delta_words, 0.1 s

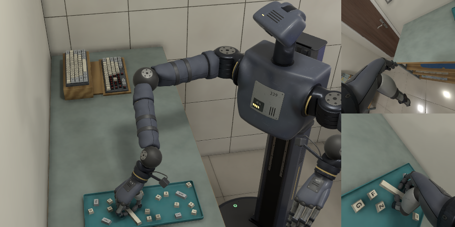R -134 1280 1112, 0 100 0, -80 0 -60, 9, tips 18 30 106, 18 64 108, 6 44 74, -10 40 66, -21 39 60. L 380 1061 922, 0 100 0, 68 0 74, 96, tips 15 12 123, 21 -106 124, 4 -106 125, -13 -107 122, -28 -104 102. Base. Camera 1284, 0 61 80, 100 -1 0

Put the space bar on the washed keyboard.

R right 0 close 7t500505500i501495500m500500499l500500500 L right 0 B500500500
